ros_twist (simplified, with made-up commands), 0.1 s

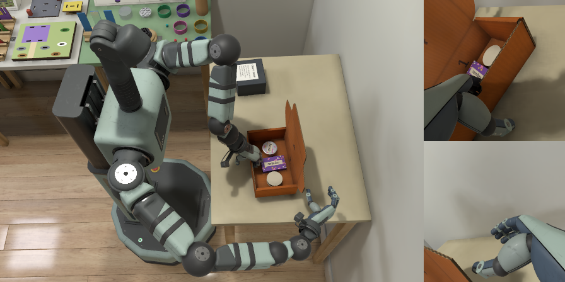R 632 -132 938, -18 96 -21, 98 19 0, 55, tips 13 6 105, 17 73 105, 4 74 106, -10 74 102. L 396 -7 820, -18 -2 -98, -98 -6 18, 46, tips 13 -9 104, 17 -67 105, 3 -68 105, -10 -70 102. Base. Camera 422 -620 2155, -11 46 -88, 99 12 -5

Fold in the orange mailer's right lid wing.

right_twist: {linear: {x: -0.114, y: -0.002, z: -0.001}, angular: {x: 0.00, y: 0.00, z: 0.31}}
right_gripper: {position: 0.055}
right_thumb: {thumb_x: 0.000, thumb_y: 0.000, thumb_z: 0.000}
right_index: {index_x: 0.000, index_y: 0.000, index_z: 0.000}
right_middle: {middle_x: 0.000, middle_y: 0.000, middle_z: 0.000}
right_ring: {ring_x: 0.000, ring_y: 0.000, ring_z: 0.000}
left_twist: {linear: {x: 0.000, y: 0.000, z: 0.000}, angular: {x: 0.00, y: 0.00, z: 0.00}}
left_gripper: {position: 0.052}
left_thumb: {thumb_x: 0.000, thumb_y: 0.000, thumb_z: 0.000}
left_index: {index_x: 0.004, index_y: -0.012, index_z: -0.002}
left_middle: {middle_x: 0.000, middle_y: 0.000, middle_z: 0.000}
left_ring: {ring_x: 0.000, ring_y: 0.000, ring_z: 0.000}
cmd_vel: {linear: {x: 0.000, y: 0.000}, angular: {z: 0.00}}
